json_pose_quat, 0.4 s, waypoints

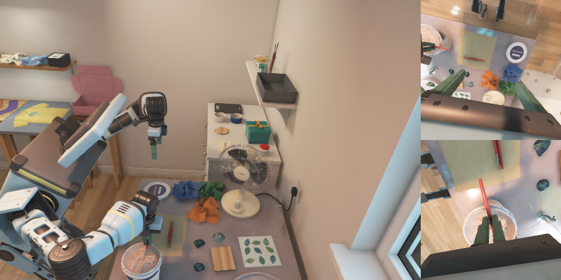R 471 -193 165, 0 0 -100, 100 0 0, 9. L 461 105 407, 0 0 -100, 0 100 0, 110. Base. Camera 683 -988 1129, 1 86 -52, 100 3 6
{"right": {"position": [0.471, -0.193, 0.165], "rotation": [0.001, -0.708, -0.706, 0.002], "gripper": 0.009}, "left": {"position": [0.461, 0.105, 0.407], "rotation": [0.000, 0.000, -1.000, 0.001], "gripper": 0.110}, "base": [0.000, 0.000, 0.000]}

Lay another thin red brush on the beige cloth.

{"right": {"position": [0.509, -0.067, 0.133], "rotation": [0.001, -0.708, -0.706, -0.001], "gripper": 0.007}}
